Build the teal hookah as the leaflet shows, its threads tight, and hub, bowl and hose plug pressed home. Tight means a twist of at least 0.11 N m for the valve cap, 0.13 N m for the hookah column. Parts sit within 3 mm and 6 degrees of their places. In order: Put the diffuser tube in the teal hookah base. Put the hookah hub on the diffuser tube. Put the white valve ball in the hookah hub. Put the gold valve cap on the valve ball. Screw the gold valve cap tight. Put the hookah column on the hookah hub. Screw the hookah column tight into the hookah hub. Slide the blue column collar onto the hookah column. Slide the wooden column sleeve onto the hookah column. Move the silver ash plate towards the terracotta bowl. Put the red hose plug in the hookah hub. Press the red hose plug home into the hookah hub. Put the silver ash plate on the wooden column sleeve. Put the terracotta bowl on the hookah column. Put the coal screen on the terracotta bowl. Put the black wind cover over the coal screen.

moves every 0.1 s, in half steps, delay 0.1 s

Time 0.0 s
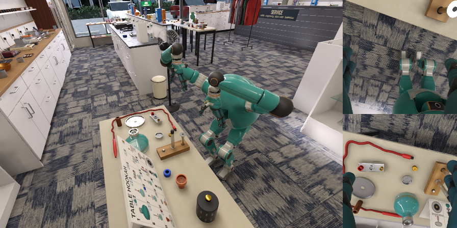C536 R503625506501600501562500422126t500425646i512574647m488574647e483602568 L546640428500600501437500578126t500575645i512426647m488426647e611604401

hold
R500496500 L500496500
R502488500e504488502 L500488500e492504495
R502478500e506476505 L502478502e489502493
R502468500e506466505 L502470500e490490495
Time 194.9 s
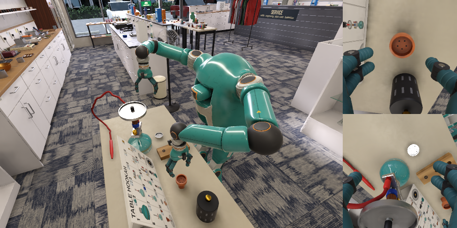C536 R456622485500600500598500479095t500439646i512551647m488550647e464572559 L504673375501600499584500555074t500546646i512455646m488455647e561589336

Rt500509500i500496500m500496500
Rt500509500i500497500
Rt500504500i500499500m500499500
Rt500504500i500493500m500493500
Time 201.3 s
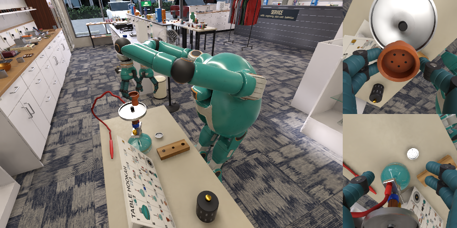C536 R456622487500600500597500478073t500454646i512544647m488545647e464572560 L443604440501600499551500586049t500532645i512467646m488466646e506560404

hold
hold
hold
L487504511
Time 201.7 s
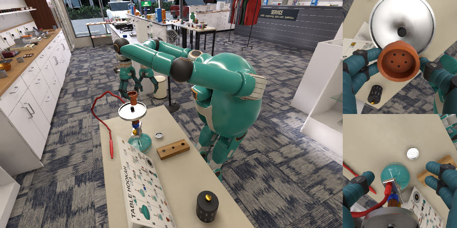C536 R456622487500600500597500478073t500454646i512544647m488545647e464572560 L442604441500600499551500586049t500532645i512467646m488466646e506561405

L476508522
L475516524498498500500
L482522514
L491524505498500502500
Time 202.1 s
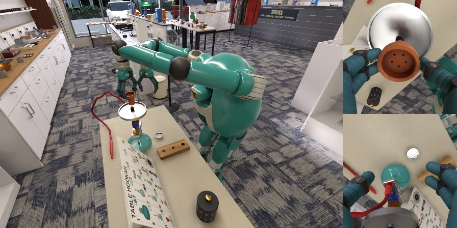C536 R456622487500600500597500478073t500454646i512544647m488545647e464572560 L438607445500600499550501586049t500532645i512467646m488466646e504563415

L498522500
L500520500
L500520500
L500520500
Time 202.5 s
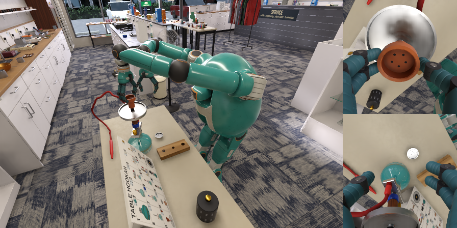C536 R456622487500600500597500478073t500454646i512544647m488545647e464572560 L437612445500600498551502586049t500532645i512467646m488466646e503565413

L500522500
L500522500
L500522500
L500520500
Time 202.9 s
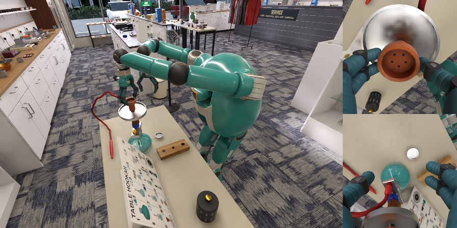C536 R456622487500600500597500478073t500454646i512544647m488545647e464572560 L437617445500600498551502586049t500532645i512467646m488466646e503568411

L500520500
L500524500
L498530498t500463485
L498530500
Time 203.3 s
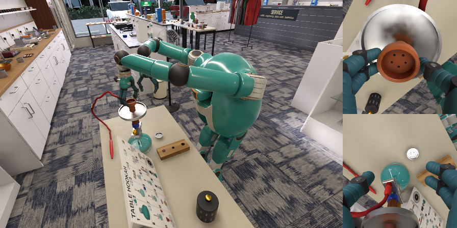C536 R457622487500600500597500478073t500454646i512544647m488545647e464572560 L437618445499600498551502586048t500532644i512467646m488466646e503568411

L498528500
hold
hold
L498520500i500530491m500531491
L498510500
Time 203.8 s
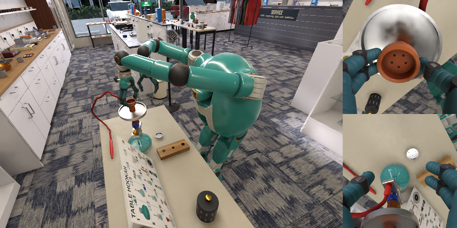C536 R457622487500600500597500478073t500454646i512544647m488545647e464572560 L437618445499600498551502586048t500532644i512467646m488466646e503568411

L498504500
L500498500
L500496500
hold
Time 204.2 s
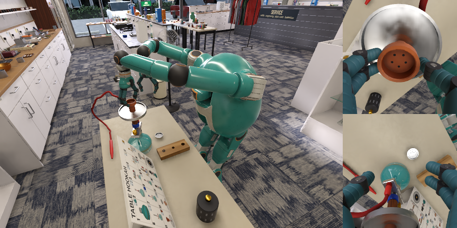C536 R456622487500600500597500478073t500454646i512544647m488545647e464572560 L437617445500600498551502586049t500532645i512467646m488466646e503568411

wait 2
Lt500471490i500523494m500524494
Lt500490498i500508499m500508499
Lt500501500i500499500m500499500
Lt500502500i500498500m500498500
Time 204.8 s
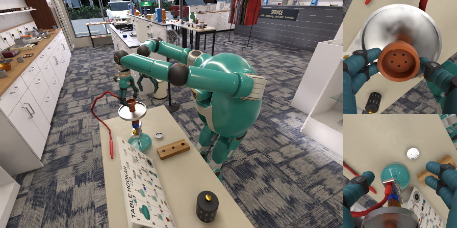C536 R456622487500600500597500478073t500454646i512544647m488545647e464572560 L437617445500600498551502586051t500534645i512466646m488466646e503568411

L500500500t500502500i500497500m500497500
Lt500503500i500496500m500496500
Lt500510500i500491500m500491500
Lm500493500
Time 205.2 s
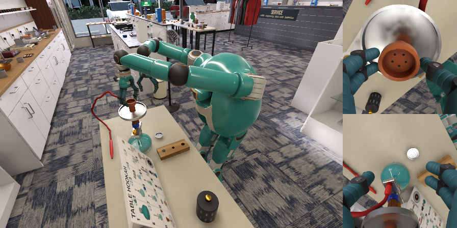C536 R456622487500600500597500478073t500454646i512544647m488545647e464572560 L437617445500600498551502586060t500539645i512462647m488461647e503568411

Lt500506500
hold
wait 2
R509520495 L500480500
R515542487 L502460498t500504500i500496500m500496500
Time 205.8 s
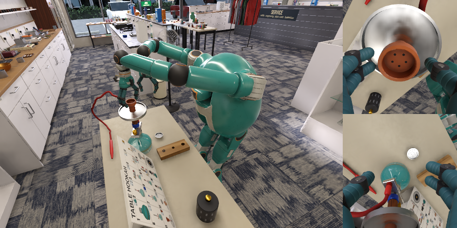C536 R457622487500600500597500478073t500454646i512544647m488545647e464573560 L437617445500600498551502586071t500545645i512456646m488456646e503567412

R522566482 L508452485t500512500i500488500m500488500
R525586476e484532480 L514460463500498500500t500519500i500481500m500481500
R525598470e481540474 L525476436502494500500
R523600468e479548470 L535490415502494500500t500509500i500491500
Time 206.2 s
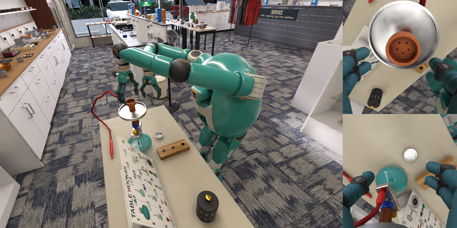C536 R461638483500600500597500477073t500454646i512545647m488545647e461580556 L440608440500600498550502587099t500558645i512443647m488443647e505562403

R521602468 L540502404502494500500
R519602470 L542510406500494498500
R517602472 L544514406500494498500
R513602471 L544516408e550500409
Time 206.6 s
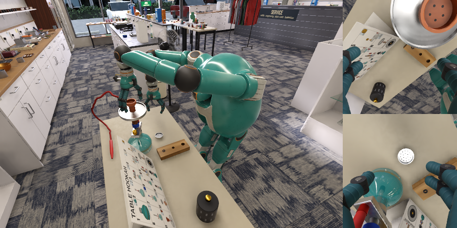C536 R466660476500600500597500478073t500454646i512545647m488545647e457593548 L449608420500600499546501589110t500564645i512437647m488437647e513563380

R511600471 L543516410500496500500
R509594473 L541518416500494500500
R508576481 L531516433
R503554488 L521512452502496498500
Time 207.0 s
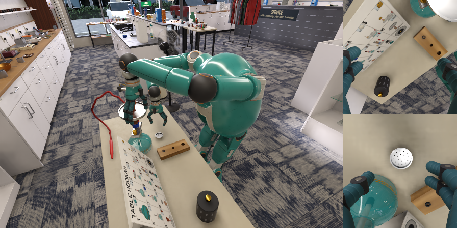C536 R468681470500600500597500478073t500454646i512545647m488545647e456606541 L458612401500600499542501591110t500564645i512437647m488437647e523564364

R501528494 L512504477
R500510500500502500500
hold
hold
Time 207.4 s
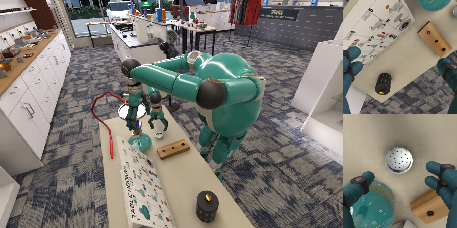C536 R469686469500600500597500477073t500454646i512545647m488545647e457608540 L460613397500600500541500591110t500564645i512437647m488437647e525564361

R498524500
R496550502
R498564502
R498562502
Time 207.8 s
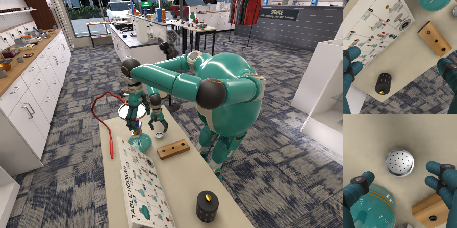C536 R468693469500600500597500476073t500454646i512545647m488545647e458613539 L460613397500600500541500591110t500564645i512437647m488437647e525564362

R500552500 L500500500
R498536500
R500518500
hold
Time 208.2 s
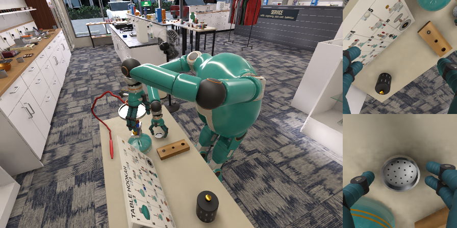C536 R468703469500600500597500477073t500454646i512545647m488545647e459617538 L460613397500600500541500591110t500564645i512437647m488437647e525564362

hold
Rt500503500i500496500m500496500
Rt500504500i500495500m500495500
hold
Rt500504500i500495500m500495500
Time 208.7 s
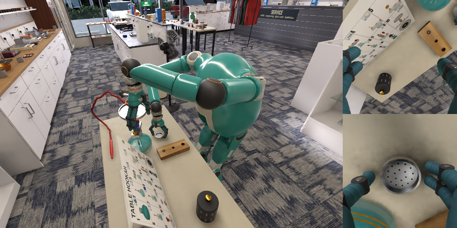C536 R468703469500600500597500477067t500457646i512541647m488541647e459617538 L460613397500600500541500591110t500564645i512437647m488437647e525564362

Rt500504500i500495500m500495500
Rt500505500i500495500m500495500
Rt500505500i500495500m500495500
Rt500505500i500495500m500495500
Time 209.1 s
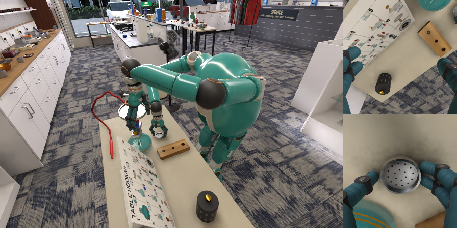C536 R468703469500600500597500477056t500462646i512536647m488536647e459617538 L460613397500600500541500591110t500564645i512437647m488437647e525564362

Rt500505500i500495500m500495500
Rt500501500i500495500m500499500
Rt500501499i500499500
Rt500507498i500496499m500495499
Rt500513497i500493498m500491498
